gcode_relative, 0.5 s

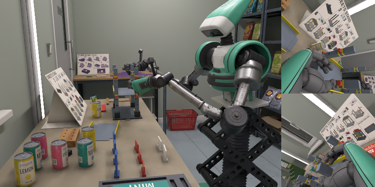R 534 -278 1081, 0 100 1, 100 0 -9, 36, tips 15 21 125, 23 72 126, 7 73 125, -10 40 66, -21 39 60. L 543 3 1040, 7 -100 2, -90 -5 43, 20, tips 15 -29 124, 24 -65 125, 7 -64 125, -10 -40 66, -22 -39 59. Base. Camera 674 1256 1229, -12 -97 -20, -99 13 -2

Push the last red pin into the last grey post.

T1 G91 G1 X-0.5 Y12.3 Z0.5 A0.0 B0.0 C0.0 S14.1
T1 M100 (thumb) 0.1 7.3 0.0
T1 M100 (index) 0.0 -10.3 0.1
T1 M100 (middle) 0.0 -7.8 0.0
T2 G91 G1 X0.0 Y0.0 Z0.0 A0.0 B0.0 C0.0 S19.9
